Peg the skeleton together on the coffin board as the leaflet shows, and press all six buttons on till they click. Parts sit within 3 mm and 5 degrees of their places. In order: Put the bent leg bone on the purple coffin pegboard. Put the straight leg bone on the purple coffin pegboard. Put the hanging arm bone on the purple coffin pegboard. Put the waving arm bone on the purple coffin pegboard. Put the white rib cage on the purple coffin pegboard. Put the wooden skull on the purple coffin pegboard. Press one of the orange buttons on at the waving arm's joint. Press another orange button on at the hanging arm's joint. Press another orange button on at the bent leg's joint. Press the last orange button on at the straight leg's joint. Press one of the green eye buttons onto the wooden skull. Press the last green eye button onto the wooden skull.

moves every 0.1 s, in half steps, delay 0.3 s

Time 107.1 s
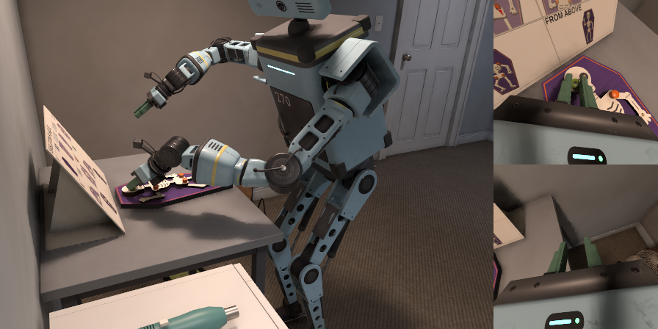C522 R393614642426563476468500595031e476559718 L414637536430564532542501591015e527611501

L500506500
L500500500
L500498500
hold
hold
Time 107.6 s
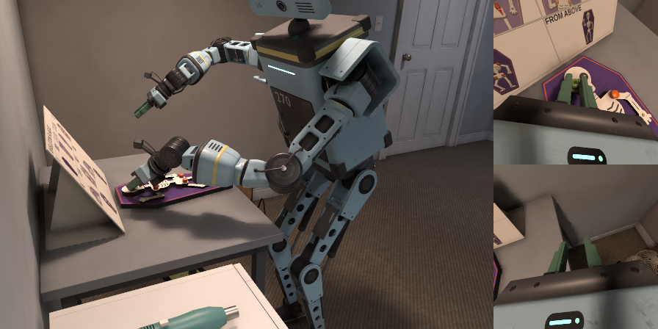C522 R393614642426563476468500595031e476559718 L414637536430564532542501591015e528612501

hold
L500498500500500500515
hold
hold
hold
L500496500
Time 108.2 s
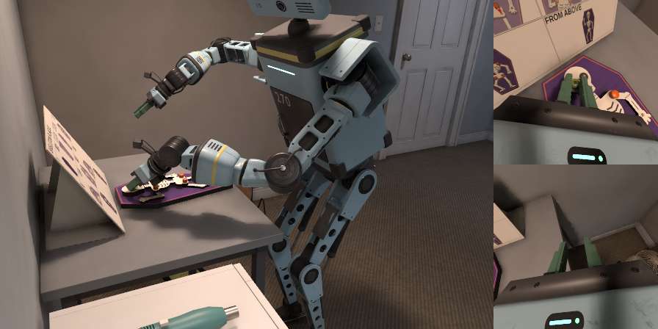C522 R393614642426563476468500595031e476559718 L414637536430564532542500591016e527611501

L501476504
L504452516500502500500
L514446545500506500500e491498508
L522454576500510500500
L528474599500514500500
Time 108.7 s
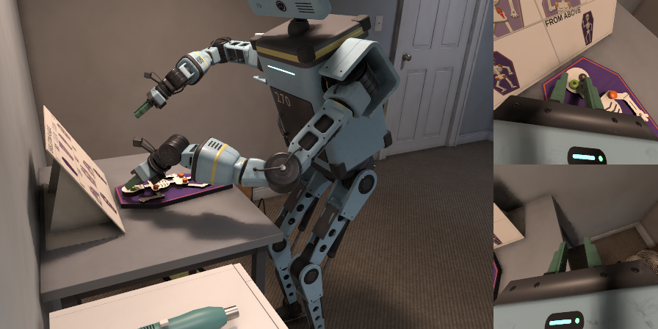C522 R393614642426563476468500595031e476559718 L414635536430564532542501591030e527611500

L529490606500516500500
L534500610500518500500
L534500610500520500500
L532500609499520499500
L534500610500522500500
